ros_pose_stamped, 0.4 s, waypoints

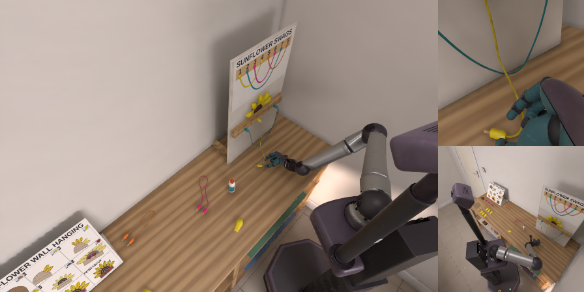R 548 198 861, 21 69 -69, 96 -29 0, 15, tips 15 26 124, 15 69 125, 6 44 74, -10 40 66, -22 39 59. Base. Camera -227 632 2096, 60 -12 -79, -20 -98 -1
pose: {position: {x: 0.5479, y: 0.1979, z: 0.8607}, orientation: {x: -0.740, y: -0.547, z: -0.313, w: 0.234}}
gripper: {position: 0.0154}
thumb: {thumb_x: 0.0151, thumb_y: 0.0257, thumb_z: 0.1245}
index: {index_x: 0.0150, index_y: 0.0687, index_z: 0.1253}
middle: {middle_x: 0.0065, middle_y: 0.0435, middle_z: 0.0739}
ring: {ring_x: -0.0101, ring_y: 0.0400, ring_z: 0.0658}
little: {little_x: -0.0217, little_y: 0.0394, little_z: 0.0593}
base: {forward: 0.0000, left: 0.0000, turn_left: 0.000}

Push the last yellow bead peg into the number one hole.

pose: {position: {x: 0.5481, y: 0.2020, z: 0.8444}, orientation: {x: -0.742, y: -0.541, z: -0.320, w: 0.231}}
gripper: {position: 0.0147}
thumb: {thumb_x: 0.0150, thumb_y: 0.0258, thumb_z: 0.1245}
index: {index_x: 0.0147, index_y: 0.0683, index_z: 0.1253}
middle: {middle_x: 0.0064, middle_y: 0.0434, middle_z: 0.0737}
ring: {ring_x: -0.0101, ring_y: 0.0400, ring_z: 0.0660}
little: {little_x: -0.0215, little_y: 0.0394, little_z: 0.0593}
